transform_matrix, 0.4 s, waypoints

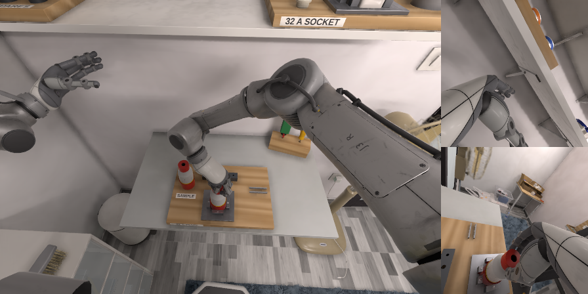R 474 59 185, 1 0 -100, -52 -85 0, 34, tips 14 25 134, 26 76 135, 7 76 135, -11 47 60. L 584 397 540, 43 -90 10, -90 -43 -3, 104, tips 9 10 133, 25 -112 135, 7 -113 135, -11 -113 131. Camera 132 14 816, 64 7 -77, 11 -99 0
right matrix: 0.855 -0.519 0.005 0.474 -0.519 -0.855 -0.001 0.059 0.005 -0.002 -1.000 0.185; gripper: 0.034; thumb: 0.014 0.025 0.134; index: 0.026 0.076 0.135; middle: 0.007 0.076 0.135; ring: -0.011 0.047 0.060
left matrix: -0.072 -0.900 0.429 0.584 0.077 -0.434 -0.898 0.397 0.994 -0.031 0.100 0.540; gripper: 0.104; thumb: 0.009 0.010 0.133; index: 0.025 -0.112 0.135; middle: 0.007 -0.113 0.135; ring: -0.011 -0.113 0.131

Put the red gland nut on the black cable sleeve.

right matrix: 0.058 -0.998 0.004 0.475 -0.998 -0.058 0.001 0.058 -0.001 -0.004 -1.000 0.184; gripper: 0.019; thumb: 0.014 0.043 0.129; index: 0.024 0.066 0.133; middle: 0.007 0.066 0.133; ring: -0.011 0.047 0.061
left matrix: -0.073 -0.901 0.429 0.584 0.075 -0.434 -0.898 0.396 0.994 -0.033 0.099 0.540
